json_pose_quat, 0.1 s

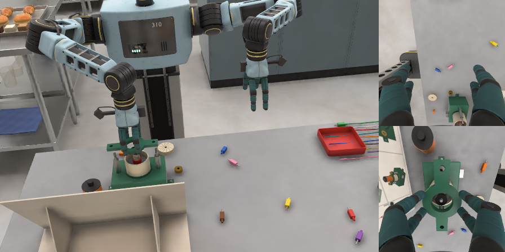R 518 -64 177, 0 0 -100, -100 -1 0, 61, tips 19 -38 131, 19 39 131, -19 38 131, -19 -38 131. L 409 331 236, 0 0 -100, 100 0 0, 112, tips 19 66 131, 19 -66 131, -19 -66 131, -19 66 131. Base. Camera 1477 76 885, -82 3 -57, 8 99 -6
{"right": {"position": [0.518, -0.064, 0.177], "rotation": [0.001, -0.712, 0.703, 0.000], "gripper": 0.061, "thumb": [0.019, -0.038, 0.131], "index": [0.019, 0.039, 0.131], "middle": [-0.019, 0.038, 0.131], "ring": [-0.019, -0.038, 0.131]}, "left": {"position": [0.409, 0.331, 0.236], "rotation": [0.001, 0.707, 0.707, -0.002], "gripper": 0.112, "thumb": [0.019, 0.066, 0.131], "index": [0.019, -0.066, 0.131], "middle": [-0.019, -0.066, 0.131], "ring": [-0.019, 0.066, 0.131]}, "base": [0.000, 0.000, 0.000]}

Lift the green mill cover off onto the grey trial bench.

{"right": {"position": [0.507, -0.110, 0.195], "rotation": [0.000, -0.711, 0.703, 0.001], "gripper": 0.046, "thumb": [0.019, -0.024, 0.129], "index": [0.019, 0.017, 0.127], "middle": [-0.019, 0.016, 0.128], "ring": [-0.019, -0.017, 0.128]}, "left": {"rotation": [0.001, 0.707, 0.707, -0.001]}}
